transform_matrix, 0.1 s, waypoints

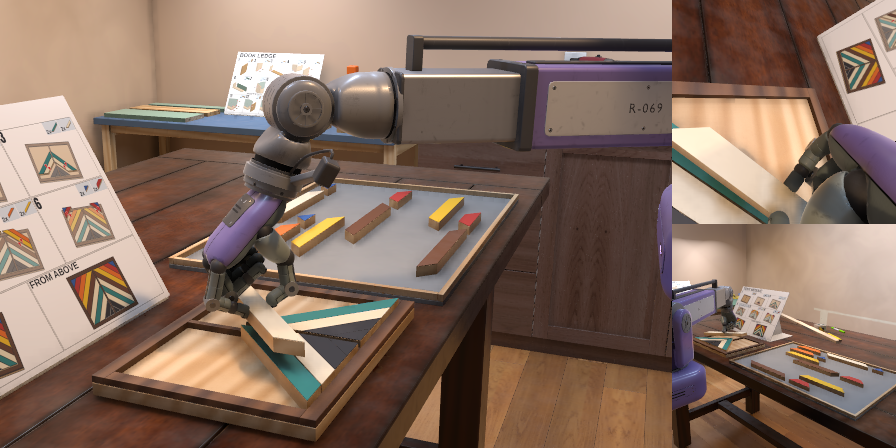R 567 395 57, -21 -18 -96, 72 63 -28, 3, tips 18 30 105, 18 64 105, 7 32 70, -8 28 64, -17 31 57. Base. Camera 210 1158 392, 32 -91 -27, -94 -34 1
matrix: -0.659 0.721 -0.213 0.567 0.752 0.633 -0.184 0.395 0.002 -0.281 -0.960 0.057; gripper: 0.003; thumb: 0.018 0.030 0.105; index: 0.018 0.064 0.105; middle: 0.007 0.032 0.070; ring: -0.008 0.028 0.064; little: -0.017 0.031 0.057
base: 0.000 0.000 0.000

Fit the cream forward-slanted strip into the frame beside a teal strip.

matrix: -0.690 0.695 -0.204 0.557 0.724 0.663 -0.190 0.449 0.003 -0.279 -0.960 0.049; gripper: 0.000; thumb: 0.018 0.039 0.099; index: 0.019 0.054 0.100; middle: 0.007 0.032 0.071; ring: -0.008 0.028 0.063; little: -0.016 0.030 0.058
base: 0.000 -0.001 0.000
